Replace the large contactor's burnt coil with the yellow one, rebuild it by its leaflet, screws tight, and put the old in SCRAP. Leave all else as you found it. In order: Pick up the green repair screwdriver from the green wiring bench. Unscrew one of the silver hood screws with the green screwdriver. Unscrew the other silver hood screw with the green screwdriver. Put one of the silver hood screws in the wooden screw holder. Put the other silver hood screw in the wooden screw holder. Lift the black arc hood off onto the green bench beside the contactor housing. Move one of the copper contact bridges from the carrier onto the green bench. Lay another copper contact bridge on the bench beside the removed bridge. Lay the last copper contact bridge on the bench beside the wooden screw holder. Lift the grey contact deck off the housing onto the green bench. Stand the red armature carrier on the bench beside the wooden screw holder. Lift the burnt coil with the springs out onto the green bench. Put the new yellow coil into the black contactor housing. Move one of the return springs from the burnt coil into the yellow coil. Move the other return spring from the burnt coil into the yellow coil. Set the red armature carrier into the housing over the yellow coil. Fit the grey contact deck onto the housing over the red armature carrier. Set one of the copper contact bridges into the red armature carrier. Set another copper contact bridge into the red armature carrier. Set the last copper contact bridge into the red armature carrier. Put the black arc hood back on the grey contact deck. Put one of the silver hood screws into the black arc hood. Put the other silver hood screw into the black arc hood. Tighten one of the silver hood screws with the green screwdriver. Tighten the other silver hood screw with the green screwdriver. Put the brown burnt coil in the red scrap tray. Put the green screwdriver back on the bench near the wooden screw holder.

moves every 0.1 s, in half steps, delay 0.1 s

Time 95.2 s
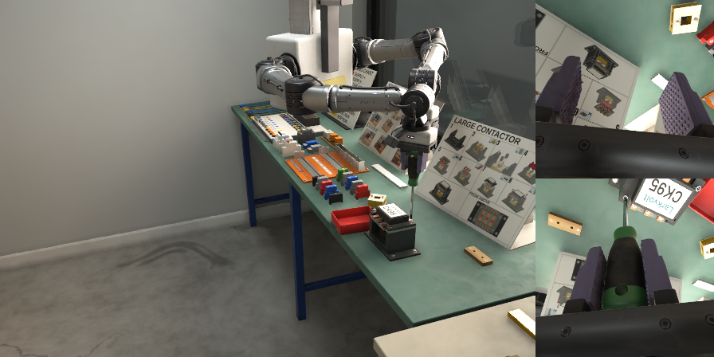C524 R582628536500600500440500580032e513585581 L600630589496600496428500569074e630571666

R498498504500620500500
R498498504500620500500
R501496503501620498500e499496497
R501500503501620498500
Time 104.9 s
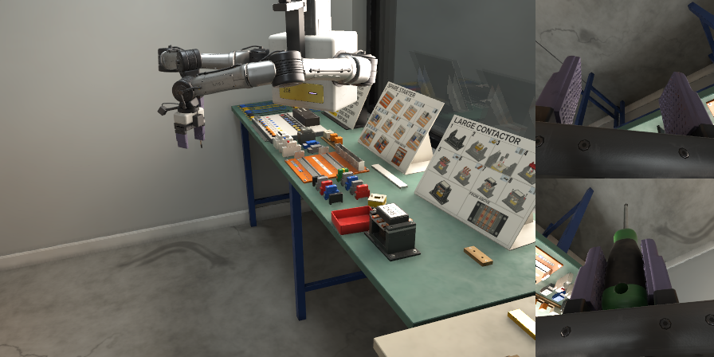C524 R418616683500600500403500524032e391580759 L416630632495600503559500581074e497571613

B500500457
B499500463
L499500502500500500500 B500500469
B500500476
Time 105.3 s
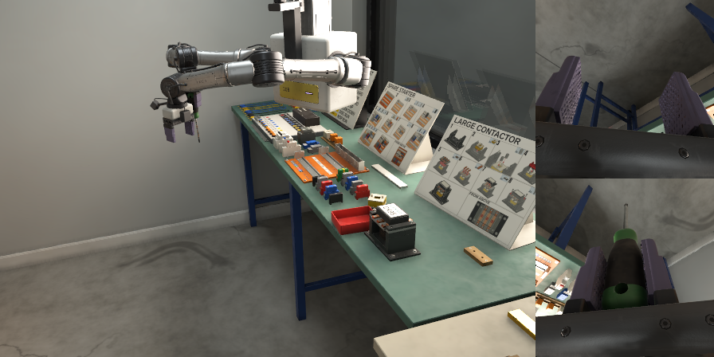C524 R415616697500600500407500535032e397580775 L407630646496600504568500574074e486571618

B500500483
B500500490
hold
L500500500
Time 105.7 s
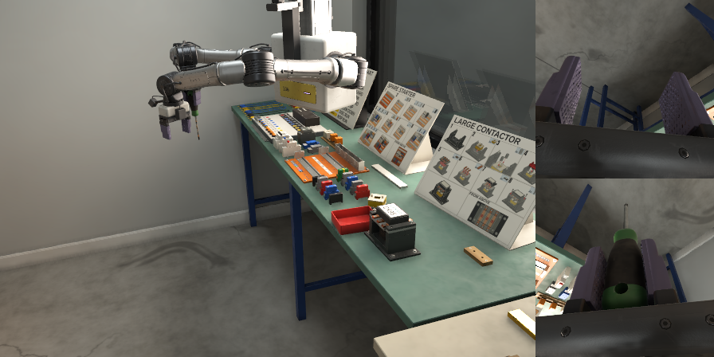C524 R414616701500600500408500539032e399580780 L405630650496600504570500571074e482571619

hold
hold
hold
hold
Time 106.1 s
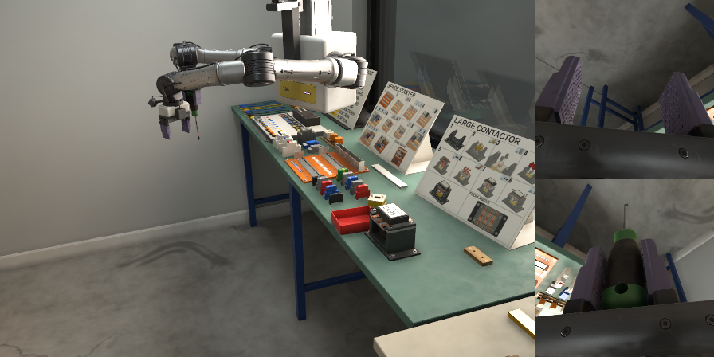C524 R414616700500600500408500539032e399580780 L405630650496600504570500572074e482571619

Le499522493
R500500500 Le500544487
Le500552487
Le497552492
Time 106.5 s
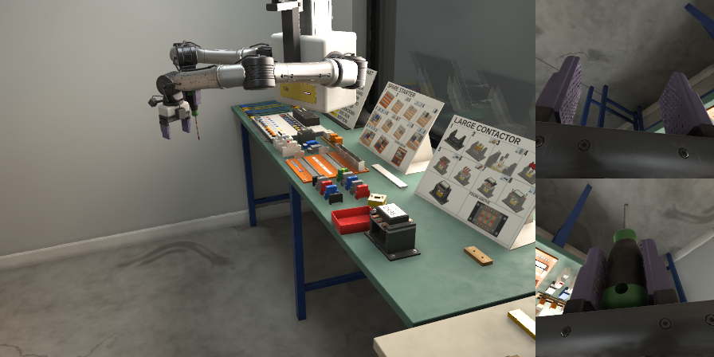C524 R414616700500600500408500539032e399580780 L405630650496600504570500571074e482579617

Le498554495
Le499554497
Re500502500 Le499548502
hold
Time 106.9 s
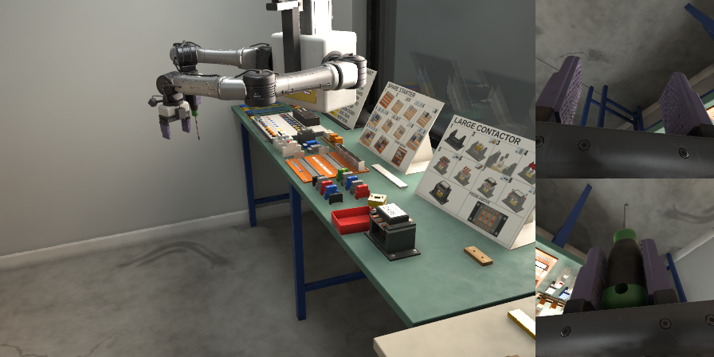C524 R414616700500600500408500539032e399580780 L405630650496600504570500572074e482590617

Le502514501
hold
hold
hold
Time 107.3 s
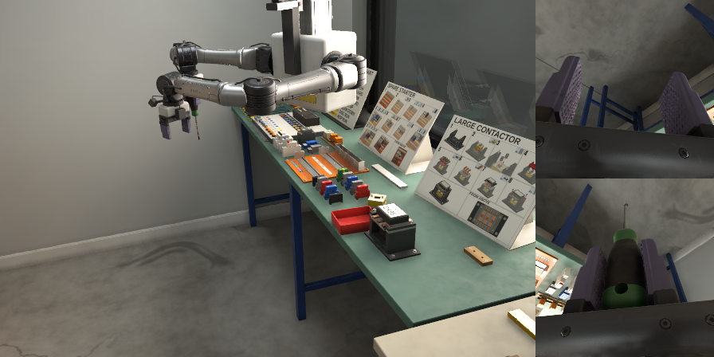C524 R414616700500600500408500539032e399580780 L405630650496600504570500572074e482592617

L516502490500492500500
L535504480500484500460
L558510467500474500460
L573512459501466498460
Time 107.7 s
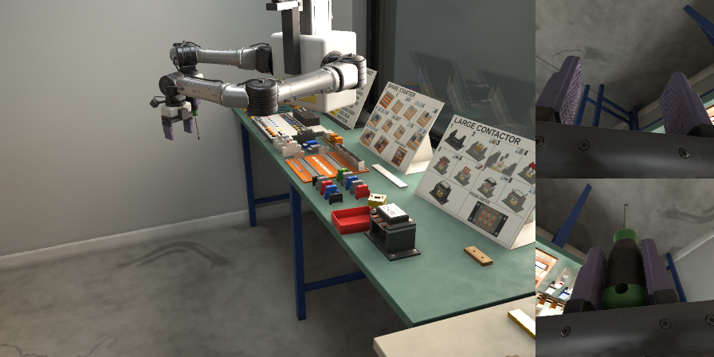C524 R414616700500600500408500539032e399580780 L410630647495600503564500577074e487593609

L586514452499458497500
L592514449499456497460e577508425
L596516446501454498460
L597514444501454498468
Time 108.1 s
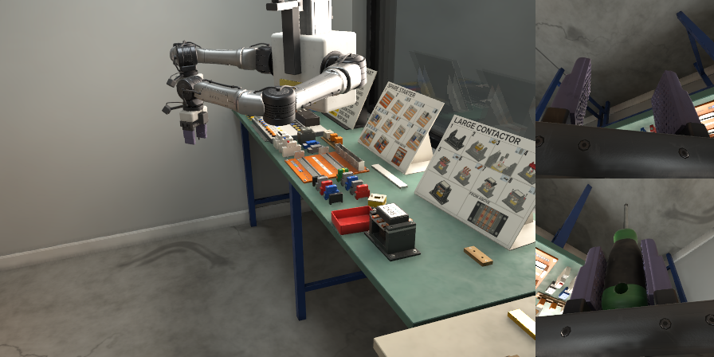C524 R414616700500600500408500539032e399580780 L428633636495600501538500593050e503596593

L597514447501454498500
L597516447499454497500
L597518447499454497500
L596516446501454498500
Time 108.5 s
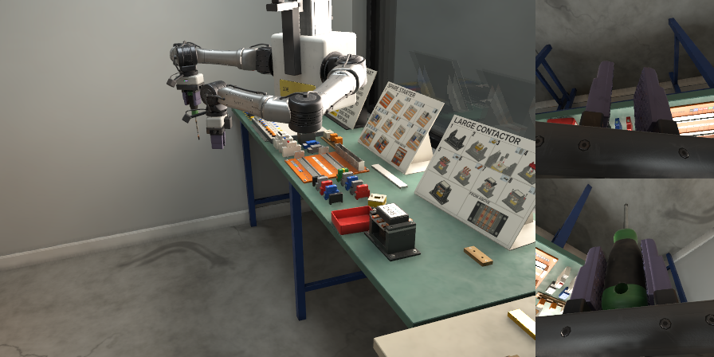C524 R414616700500600500408500539032e399580780 L449637624496600500504500600022e523600581

L596516446501454498500
L596516446501454498500e605502471
L597516447501454498500e609498477
L597516447501454498500e612498484
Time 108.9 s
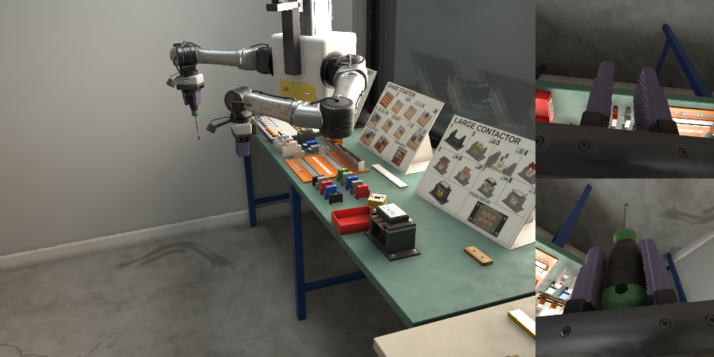C524 R414616700500600500408500539032e399580780 L472640611497600499466500594022e546601574

L595516448501454498500
L595516448501454498500
L595516448501454498500
L595516448501456498500
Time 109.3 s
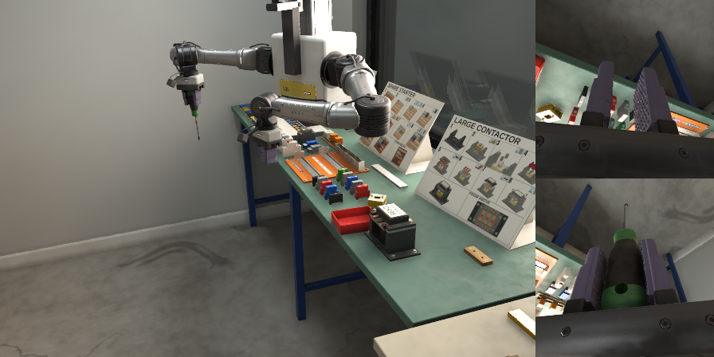C524 R414616700500600500408500539032e399580780 L493644599498600499436500577022e571600573

L595518448501456498500
L596518446501454498500
L595518448500454500500
L595518448500456500500
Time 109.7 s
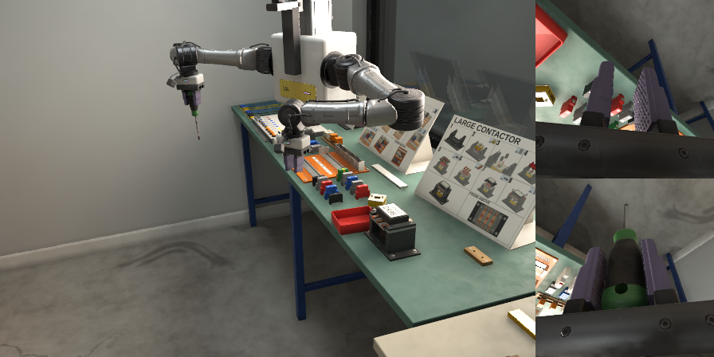C524 R414616700500600500408500539032e399580780 L510647589499600499416500554022e594597578

L595518448501456498500
L595518448501454498500
L595520448501454498500
L595520448500456500500
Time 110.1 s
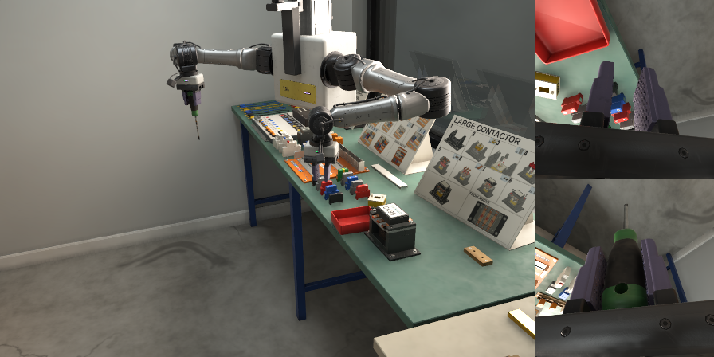C524 R414616700500600500408500539032e399580780 L531651577500600499403500523022e613591587

L595522448500456500500
L594522449500456500500
L584522456500460500500e541482535
L569522462500466500500e529492526
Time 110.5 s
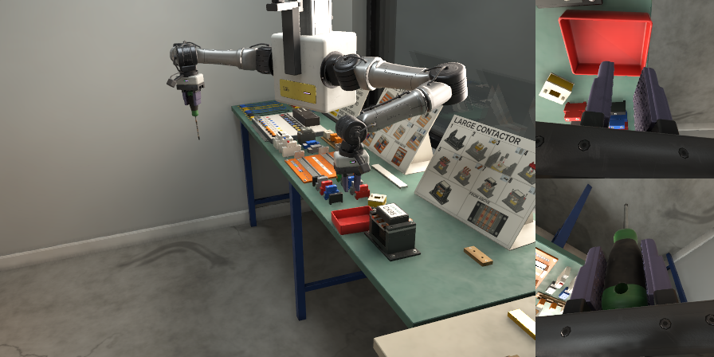C524 R414616700500600500408500539032e399580780 L553657564500600500401500487022e624585595

L550522472500476500500
L532518483500484500500
L515510492
L506504497
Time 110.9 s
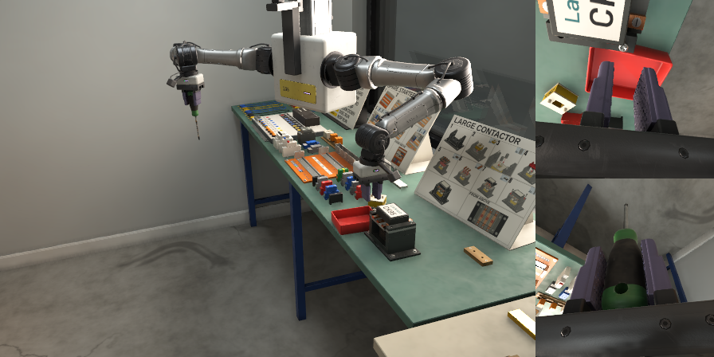C524 R414616700500600500408500539032e399580780 L560660560500600500404500474022e627584598

hold
hold
L498518499
L498536499
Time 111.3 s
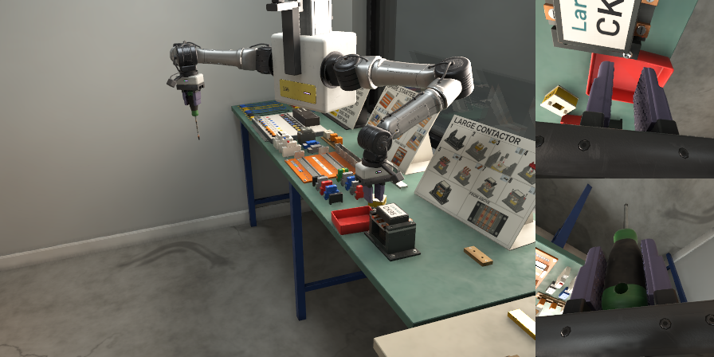C524 R414616700500600500408500539032e399580780 L561661560500600499403500474022e626584597

L500540500
L500532500
L500518500
L500506500
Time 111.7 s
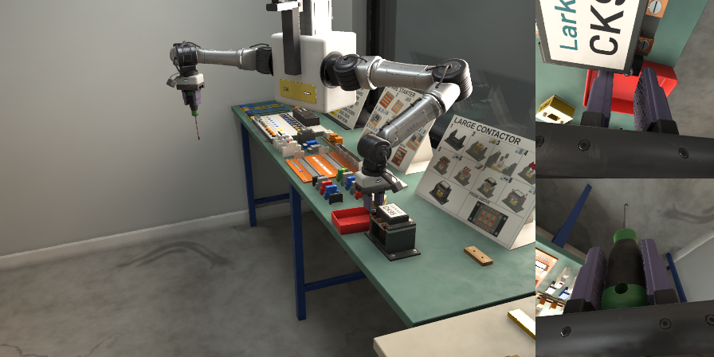C524 R414616700500600500408500539032e399580780 L561669560500600500403500474022e624586595

hold
L500500500500500500478
hold
hold
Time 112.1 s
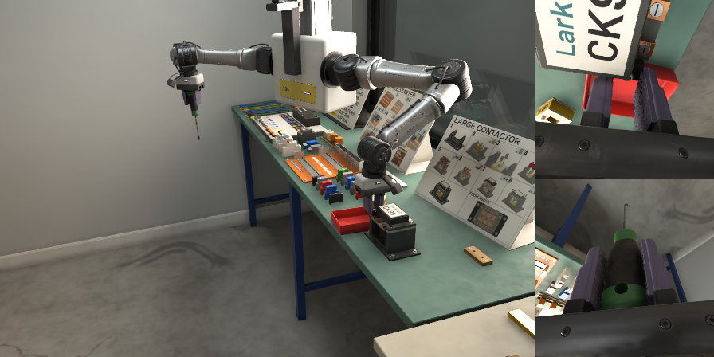C524 R414616700500600500408500539032e399580780 L561669560500600500403500474013e624586595

hold
hold
hold
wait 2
L500478500
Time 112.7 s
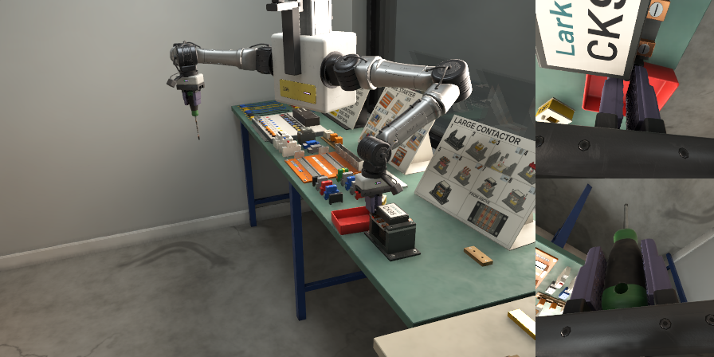C524 R414616700500600500408500539032e399580780 L561669560500600500403500474008e624586595

L503456499
L518442491
L536444483
L564462472
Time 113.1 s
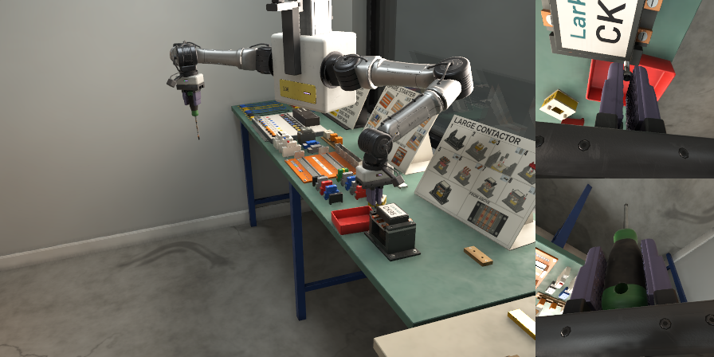C524 R414616700500600500408500539032e399580780 L563659558500600500403500474008e629583600

L586486461e528488533
L595508457
L595522457
L592530457501500498500
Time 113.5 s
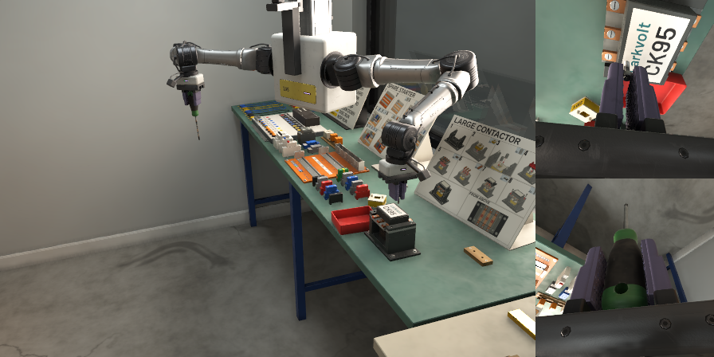C524 R414616700500600500408500539032e399580780 L581657550500600500403500474008e633580605

L591534459
L590538461
L590542461
L586546459
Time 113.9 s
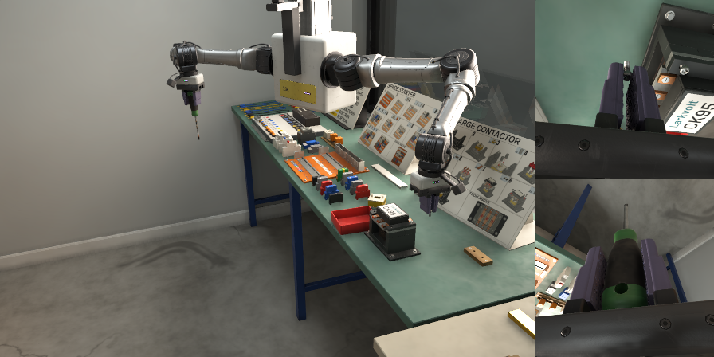C524 R414616700500600500408500539032e399580780 L603666539500600501403500474008e633581604

L584550460
L577552464
L568552470
L548546477
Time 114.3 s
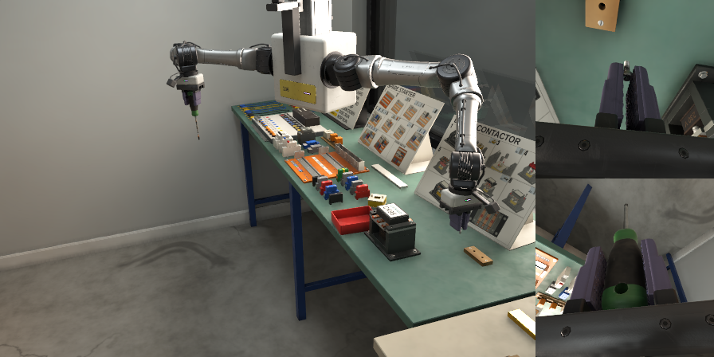C524 R414616700500600500408500539032e399580780 L618676532500600501403500474008e628586599

L527536487
L512522495
hold
hold
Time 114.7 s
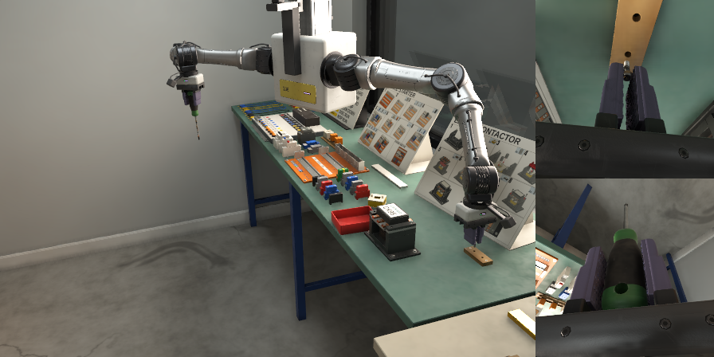C524 R414616700500600500408500539032e399580780 L624682529500600500403501474008e625589596

hold
L497504501
L496510500499500502500
L497516501
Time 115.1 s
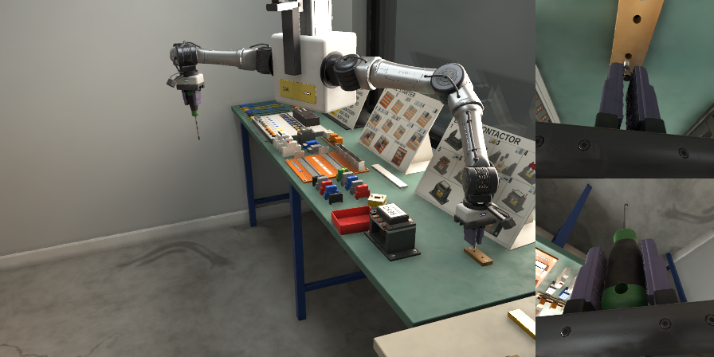C524 R414616700500600500408500539032e399580780 L623683530500600500403500474008e625589595

L500518500
L498518499
L499520502
L496520507
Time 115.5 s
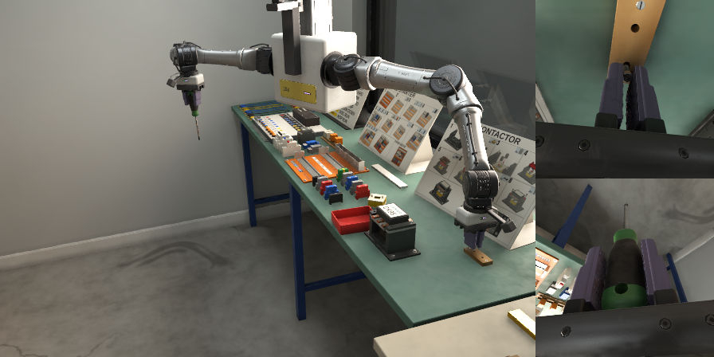C524 R414616700500600500408500539032e399580780 L624685528500600499404499474008e623590594

hold
hold
L494512512
L494510512
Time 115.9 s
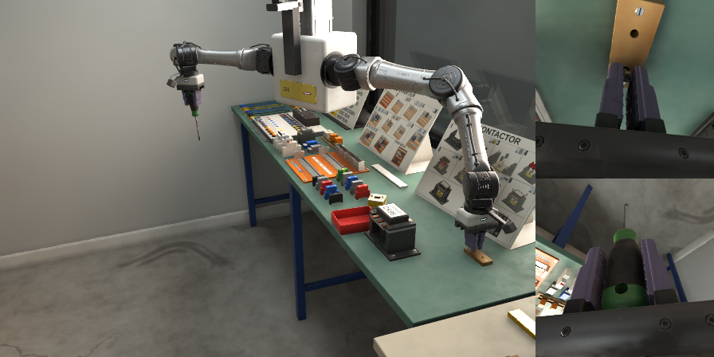C524 R414616700500600500408500539032e399580780 L624686528500600498404500474008e623590594

L494508512
L494506512
hold
L494506511
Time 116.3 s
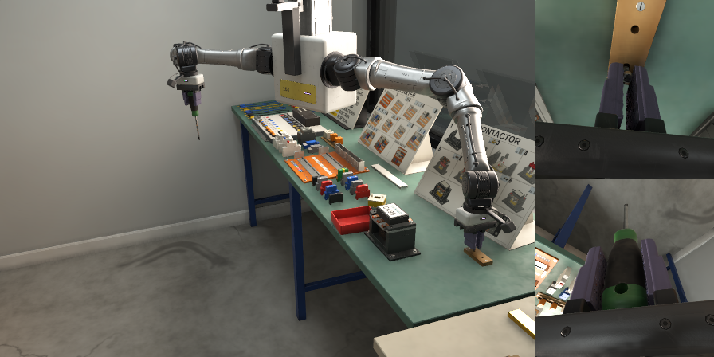C524 R414616700500600500408500539032e399580780 L623685529500600499403500474008e623590595

hold
hold
hold
L495504504
L496502503
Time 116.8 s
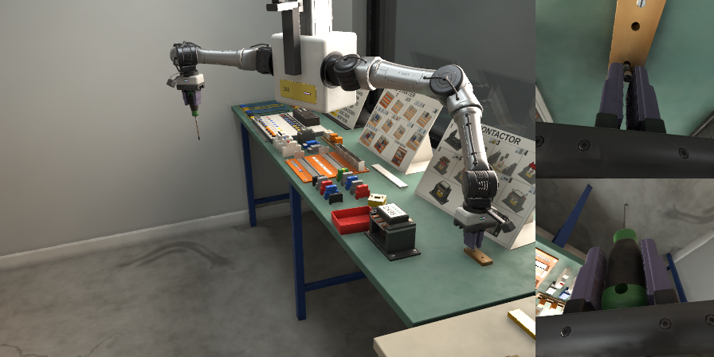C524 R414616700500600500408500539032e399580780 L623685529500600499404500474008e624590595

L496500503
L497498501
hold
hold
